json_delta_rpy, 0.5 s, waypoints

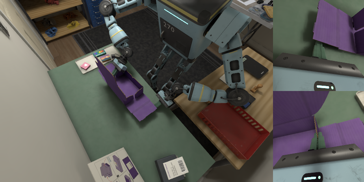R 525 -152 48, 78 4 -62, -6 -99 -14, 2. L 451 227 19, 74 -13 -66, -9 -99 9, 0. Base. Camera 789 378 857, -35 -34 -87, -75 66 4

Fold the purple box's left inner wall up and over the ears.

{"right": {"position": {"x": -0.3, "y": 4.2, "z": -6.6}, "rotation": {"roll": -7.2, "pitch": 1.4, "yaw": -0.3}, "grip": 0.00}, "left": {"position": {"x": 7.8, "y": -29.4, "z": 47.0}, "rotation": {"roll": -3.8, "pitch": 2.9, "yaw": -0.5}}, "base": {"forward": -0.1, "left": 0.1, "turn_left": 0.0}}
